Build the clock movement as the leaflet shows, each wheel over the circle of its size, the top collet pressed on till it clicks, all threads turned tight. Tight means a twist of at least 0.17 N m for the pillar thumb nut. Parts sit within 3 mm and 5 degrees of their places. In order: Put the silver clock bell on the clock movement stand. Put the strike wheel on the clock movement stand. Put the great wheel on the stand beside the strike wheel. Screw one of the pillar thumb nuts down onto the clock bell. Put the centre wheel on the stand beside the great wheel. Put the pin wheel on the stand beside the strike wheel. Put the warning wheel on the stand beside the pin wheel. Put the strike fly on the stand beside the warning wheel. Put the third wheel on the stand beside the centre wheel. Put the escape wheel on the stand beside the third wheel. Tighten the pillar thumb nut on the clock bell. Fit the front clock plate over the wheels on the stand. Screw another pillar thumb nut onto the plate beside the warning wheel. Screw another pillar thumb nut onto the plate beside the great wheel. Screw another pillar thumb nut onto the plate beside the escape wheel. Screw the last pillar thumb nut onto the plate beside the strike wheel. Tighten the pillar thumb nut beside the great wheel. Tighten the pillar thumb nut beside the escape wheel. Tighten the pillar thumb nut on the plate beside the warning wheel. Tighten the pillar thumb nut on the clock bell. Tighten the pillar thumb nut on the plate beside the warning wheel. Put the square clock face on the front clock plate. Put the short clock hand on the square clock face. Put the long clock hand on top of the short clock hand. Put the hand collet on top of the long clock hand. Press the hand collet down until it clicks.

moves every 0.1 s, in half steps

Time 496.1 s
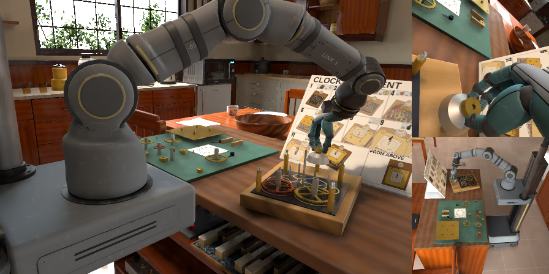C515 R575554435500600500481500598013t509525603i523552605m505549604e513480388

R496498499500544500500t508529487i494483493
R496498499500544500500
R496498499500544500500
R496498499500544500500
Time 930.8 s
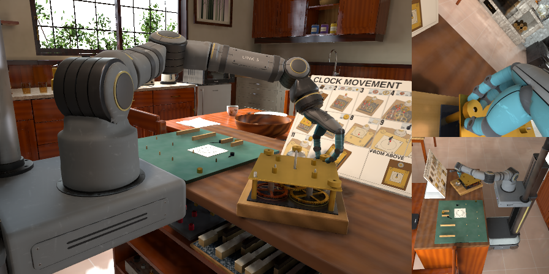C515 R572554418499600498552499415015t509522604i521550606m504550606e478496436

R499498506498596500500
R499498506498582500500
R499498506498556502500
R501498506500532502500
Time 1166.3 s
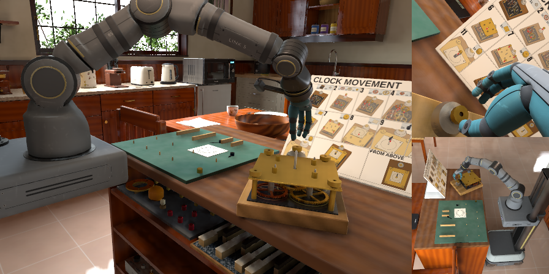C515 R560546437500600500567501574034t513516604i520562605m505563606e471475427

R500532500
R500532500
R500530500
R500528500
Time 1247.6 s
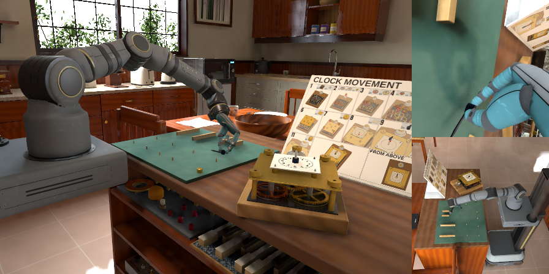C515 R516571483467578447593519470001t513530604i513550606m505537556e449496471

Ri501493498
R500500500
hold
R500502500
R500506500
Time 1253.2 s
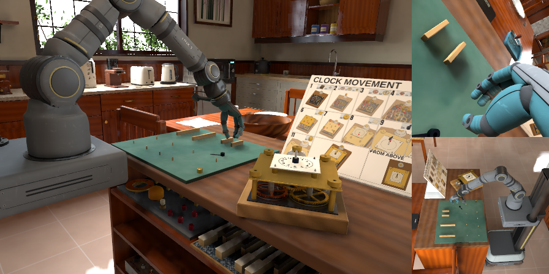C515 R522560488503598481579509560017t513527603i520556604m505556604e448464449

R462502465533444511500t501511497i500494499m500494499
R464500467529450508500t500493502i500502501m500502502e566492345
R475508474525462507500
R484520484519474507500
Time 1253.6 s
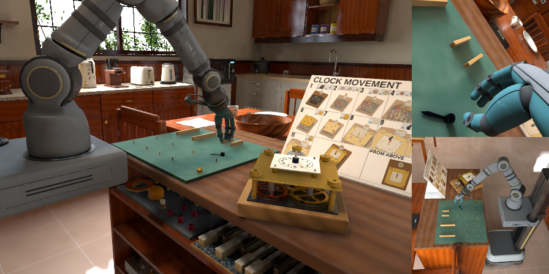C515 R517561483502600495562503578018t513525604i520556605m505556605e458461425

R493522491
hold
hold
hold
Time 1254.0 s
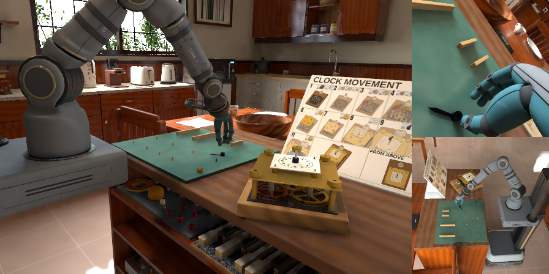C515 R515564482500600500558500582023t513522605i520557605m505557605e463464419

R500500500
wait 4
R500500500
hold
hold
R498510500500496500500
R498522498502494500500
R501534496
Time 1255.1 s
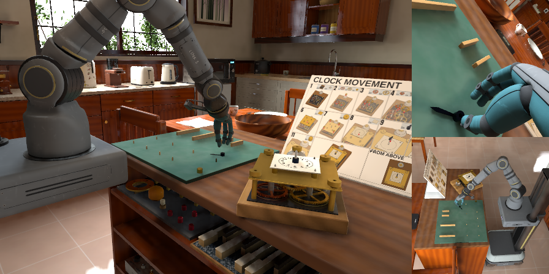C515 R515565482500600500557500582023t513522605i520557605m505557605e464465418

R500536498
R500536500500498500500
R500530500
R500522500
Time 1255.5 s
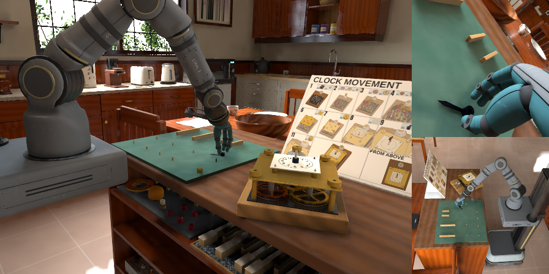C515 R515571482500600500555500583023t513522605i520557605m505557605e467468417

hold
hold
hold
hold
Rt500506500i500495500m500494500
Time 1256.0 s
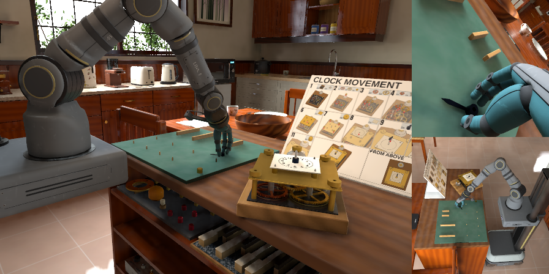C515 R515572482500600500555500583023t513522605i520557605m505557606e468469418

hold
hold
Rt500505500i500495500m500494500
Rt500505500i500495500m500494500
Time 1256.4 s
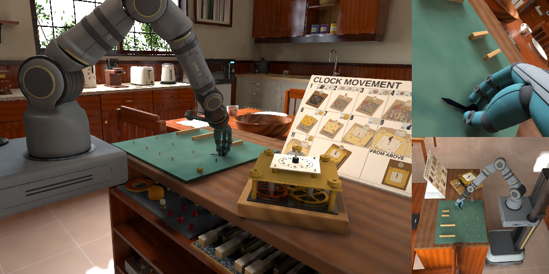C515 R515572482500600500555500583010t513528605i520551605m505550606e468469418

Ri500495500m500494500
Rt499500500i500495500m500500499
Rt499503499i500499500m500497499
Rt500508498i500498499m500495498
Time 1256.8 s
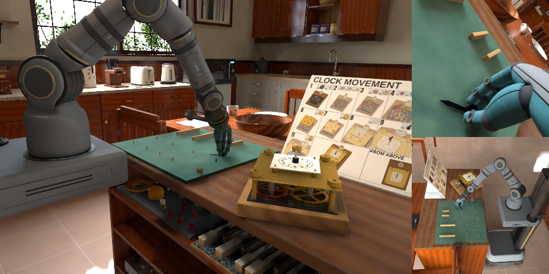C515 R515572482500600500555500583008t513528605i520548606m506549606e468469418

Rt501513496i499497498m500493497
Rt501512496
Rm499494497
Rt501510497
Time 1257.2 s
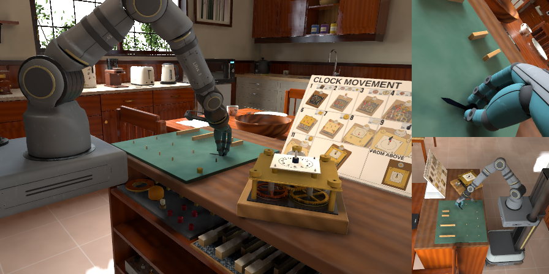C515 R515572482500600500555500583006t513530605i520548605m506548606e468469418

Ri499496499
hold
hold
R500478500
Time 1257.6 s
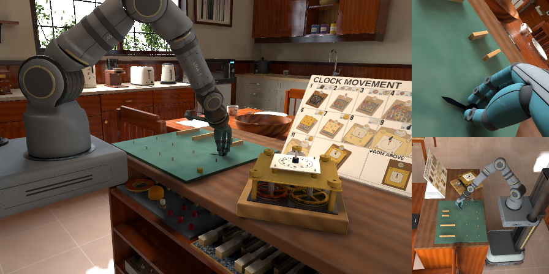C515 R515572482500600500555500583006t513530605i520549605m505548606e468469418

R503454496500502500500
R508416485500510500500
R517392464500522500500
R534392428500544500500
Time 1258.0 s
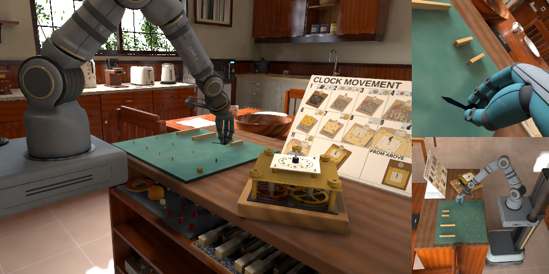C515 R517560479500600500561500580006t514530605i520549605m505548606e462463416

R549410394500566500500
R563432367500582500500t500510497i499495498
R568446354500590500500t500511496i499494498m500493497
R571452348500594500500t500513496
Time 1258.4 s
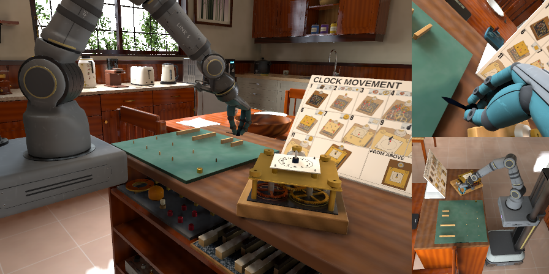C515 R526549459500600500588500547006t513530605i520548605m505548606e449454418

R571456346500594500500i499494498
R571456346500594498500
R573456347498594498500
R574456345498596498500
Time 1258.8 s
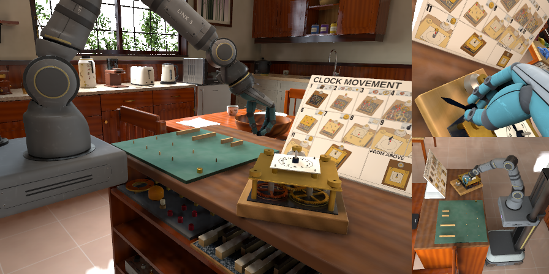C515 R537542435500600502600500498006t513530605i520548605m506548606e445453425

R574456345496596499500
R571462348496592499500
R565470362496586499500
R551498396496564499500
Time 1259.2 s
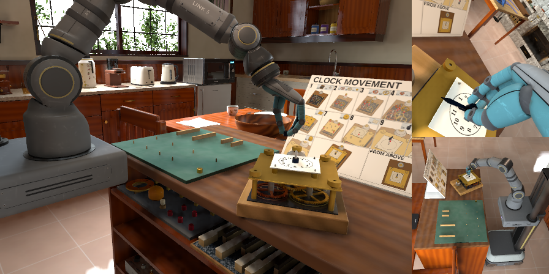C515 R547537412500600501587501451006t513530605i520548605m506548606e451457431

R531524436496540499500
R516532470
Rt501509497i499496498m499494497
hold
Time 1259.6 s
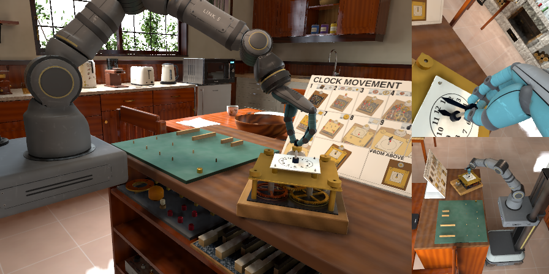C515 R550540406500600500580500441006t513530605i520548605m505548606e457462434

hold
hold
hold
R498504500
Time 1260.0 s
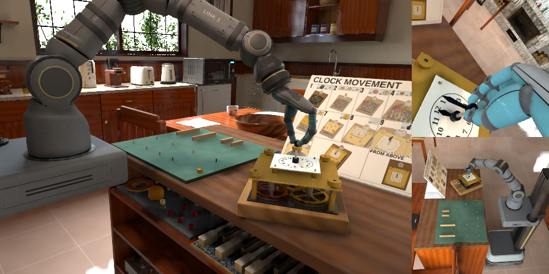C515 R550541406500600500580500441006t514530605i520548605m505548606e457462434

R498510502500500498500
R498514502
R498516502
R500514502
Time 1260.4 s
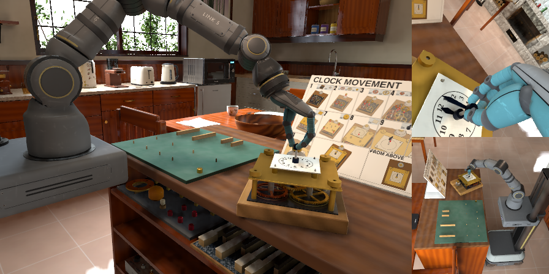C515 R550543406501600500580499440006t514530605i520548605m505548606e457463435

R500514500
R500514500
R500516500
R500516500
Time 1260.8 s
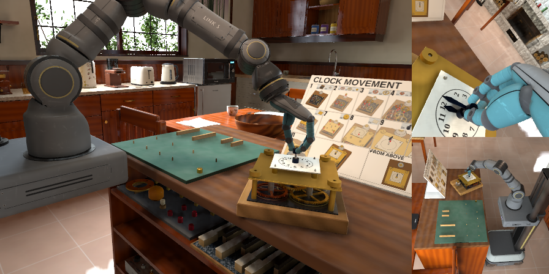C515 R550545406501600500580499441006t514530605i520548605m505548606e458464435

R500516500
R500516500t499509497m500495498
R500512500
hold
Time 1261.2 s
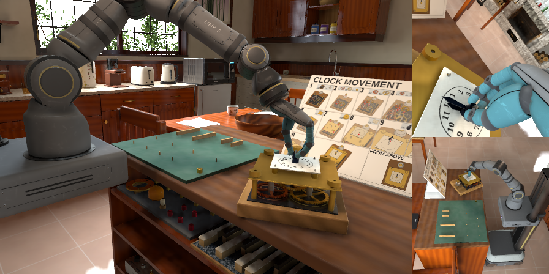C515 R550548406501600500580499441006t513530605i520548605m505548606e459464435

hold
hold
Rt500508497i499496499m500495498
Rt500506498i499497500m500496499
Rt500505499
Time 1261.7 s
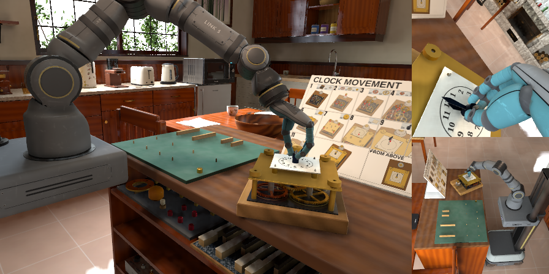C515 R550548406501600500580499441006t513530605i520549605m505548606e459465435

Ri500498499m500497499
Ri500497499
R500502502
Rt500505498
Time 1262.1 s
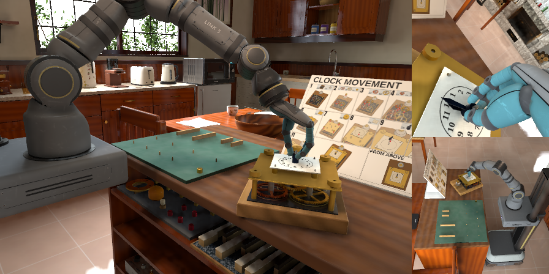C515 R550548406501600500580499441007t513530605i520549605m505549606e459465436

hold
R500500500t500504498
R500498500t500504499i499498499
hold
R500498500500504500500t500504499
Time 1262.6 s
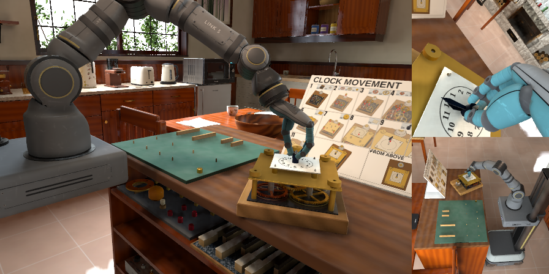C515 R550548406501600500580499440007t513529605i520549605m505549606e459465436

R500498502500506500500
R500498502500510500500
R500500502500508500500
hold
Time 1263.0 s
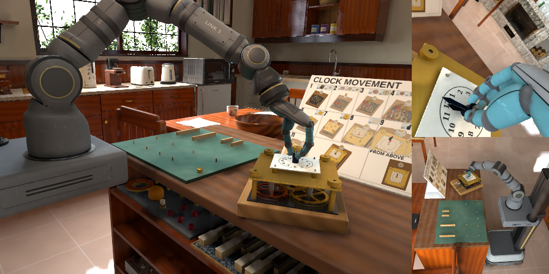C515 R550548406501600500578499437007t513530605i520549605m505549606e459465437

R500502500
hold
hold
R502500500
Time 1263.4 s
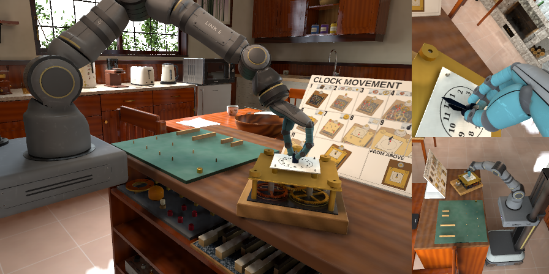C515 R550548406501600500577499437007t513530605i520549605m505549606e459466437

Rt500503499
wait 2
Rt500502500i500499500m500498500
Rt500501500i500501500m500501500
Rt500499500
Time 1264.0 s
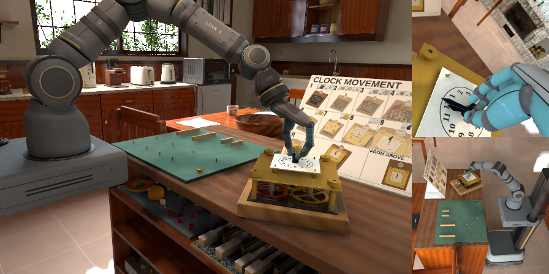C515 R550548406501600500577499437008t513528605i520549605m505549607e459466437

Rt500499500i500502500m500502500
Rt500498500i500503500m500502500
Rt500497500i500503500m500503500
Rt500494500i500506500m500508499
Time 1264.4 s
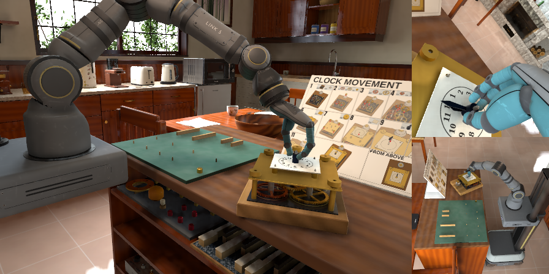C515 R550548406501600500577499437013t513526605i520552605m505552606e459466437

Rm500506499
hold
hold
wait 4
Rt500507500i500495500m500495500
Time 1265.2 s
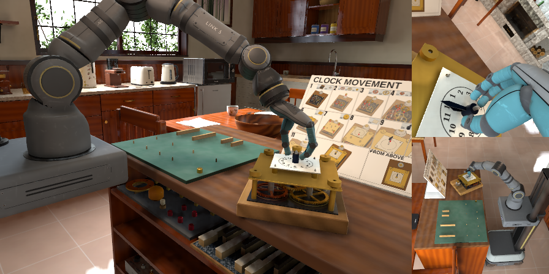C515 R550548406501600500577499437023t513522605i520557605m505557605e459466437

hold
Rt500507500i500495500m500495500
Rt500506500i500495500m500494500
Rt500506500i500495500m500495500
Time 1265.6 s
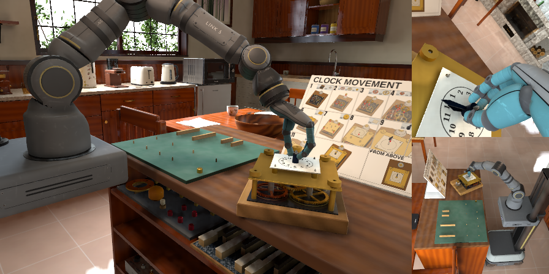C515 R550548406501600500577499437009t513529605i520550605m505551606e459466437

Rt500503500i500495500m500494500
Rt500503499i500499500m500498499
Rt500505498i500499499
hold
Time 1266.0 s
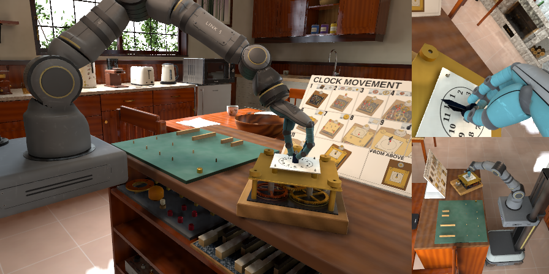C515 R550548406501600500577499437007t513530605i520549606m505550606e459466437

Rm500498499
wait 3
R502498500
R502496500500504500500
R500496500500506500500
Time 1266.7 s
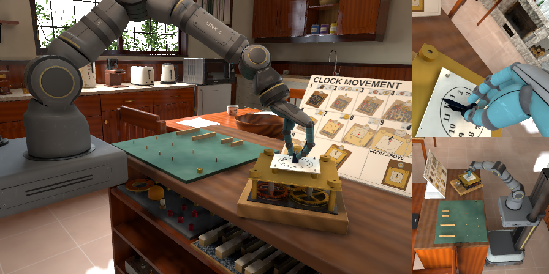C515 R550548406501600500577499436007t513530605i520549605m505550606e459466437

R500498500500508500500
R500500500500508500500
hold
R500504500
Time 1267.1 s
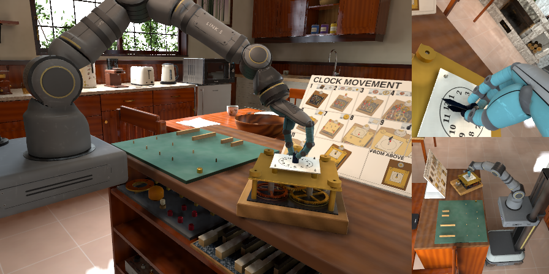C515 R550547406501600500574499433007t513530605i520549605m505550606e460466438

hold
hold
hold
hold
Rt500502500m500499500
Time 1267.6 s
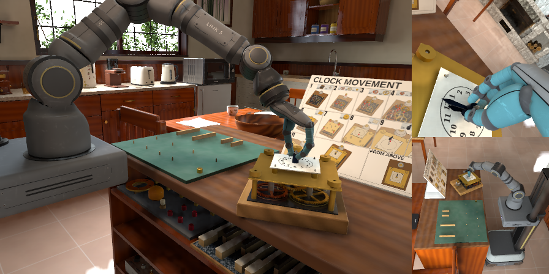C515 R550548406501600500574499433007t513530605i520549605m505550606e460467438

Rt500499500i500499500m500499500
Ri500501500m500501500
Rt500498500i500502500m500502500
Rt500498500i500503500m500503500
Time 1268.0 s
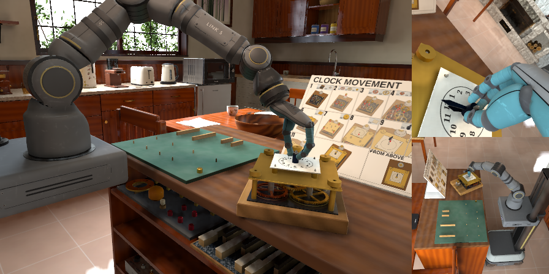C515 R550548406501600500574499433010t512528605i520550605m505551606e460467438

Rt500497500i500504500m500504500
Rt500493499i500506500m500506499
Rt500495499m500504499
hold
